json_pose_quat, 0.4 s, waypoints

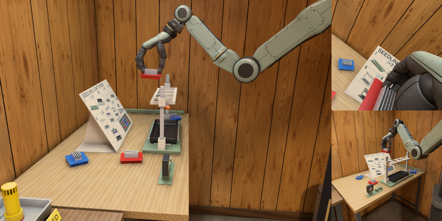R 426 593 365, 0 5 -100, 29 95 4, 52, tips 19 21 148, 27 92 150, 5 92 149, -16 87 145. Base. Camera -667 800 489, 93 -23 -27, -24 -97 1
{"arm": {"position": [0.426, 0.593, 0.365], "rotation": [0.004, -0.148, -0.989, -0.023], "gripper": 0.052, "thumb": [0.019, 0.021, 0.148], "index": [0.027, 0.092, 0.150], "middle": [0.005, 0.092, 0.149], "ring": [-0.016, 0.087, 0.145]}, "base": [0.000, 0.000, 0.000]}

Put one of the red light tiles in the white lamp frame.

{"arm": {"position": [0.424, 0.543, 0.314], "rotation": [0.005, -0.152, -0.988, -0.037], "gripper": 0.037, "thumb": [0.021, 0.033, 0.146], "index": [0.027, 0.083, 0.149], "middle": [0.005, 0.089, 0.149], "ring": [-0.016, 0.086, 0.146]}, "base": [-0.001, 0.000, 0.000]}
